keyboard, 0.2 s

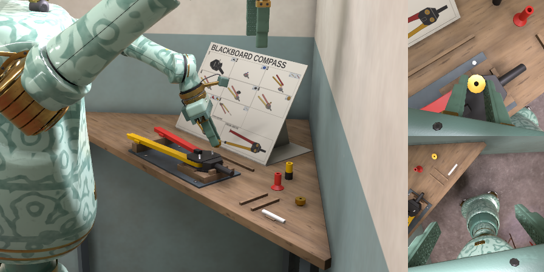R 100 217 1173, 0 100 0, 8 0 -100, 110. L 30 565 1547, 42 91 -4, -10 1 -99, 24. Base. Camera 662, 0 34 94, 100 0 0

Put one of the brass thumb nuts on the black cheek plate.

L> a4 f2 x8
